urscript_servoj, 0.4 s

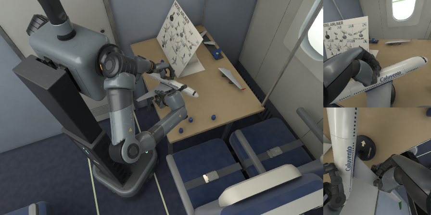R joints -53 33 11 121 -96 67 -91, 258 -217 980, 38 91 -17, -10 -15 -98, 0, tips 14 42 122, 24 58 124, 6 57 124, -14 43 57. L joints 36 5 -85 103 -8 -80 107, 350 -243 1011, 1 -42 -91, -100 5 -4, 0, tips 20 -52 114, 25 -60 122, 6 -67 122, -14 -43 56. Torso joints 814. Base. Camera -321 -660 1939, 44 33 -84, 51 -86 -6
servoj([-0.9293, 0.5707, 0.1903, 2.1206, -1.6835, 1.1672, -1.5843]) # right
rq_move(255) # right
set_thumb([0.014, 0.042, 0.122]) # right
set_index([0.024, 0.058, 0.124]) # right
set_middle([0.006, 0.057, 0.124]) # right
set_ring([-0.014, 0.043, 0.057]) # right
servoj([0.6291, 0.0901, -1.4891, 1.8007, -0.1326, -1.3952, 1.8717]) # left
rq_move(255) # left
set_thumb([0.020, -0.052, 0.114]) # left
set_index([0.025, -0.060, 0.122]) # left
set_middle([0.006, -0.067, 0.122]) # left
set_ring([-0.014, -0.043, 0.056]) # left
set_torso([0.814])
set_base([0.000, 0.000, 0.0000])

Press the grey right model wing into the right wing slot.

servoj([-0.9442, 0.5655, 0.1937, 2.1256, -1.6773, 1.1602, -1.6082]) # right
set_thumb([0.026, 0.089, 0.085]) # right
set_index([0.022, 0.029, 0.109]) # right
set_middle([0.006, 0.031, 0.107]) # right
servoj([0.6247, 0.0775, -1.4900, 1.7750, -0.1136, -1.3897, 1.8713]) # left
rq_move(223) # left
set_thumb([0.018, -0.035, 0.122]) # left
set_index([0.025, -0.061, 0.124]) # left
set_middle([0.006, -0.064, 0.123]) # left
set_ring([-0.014, -0.042, 0.060]) # left
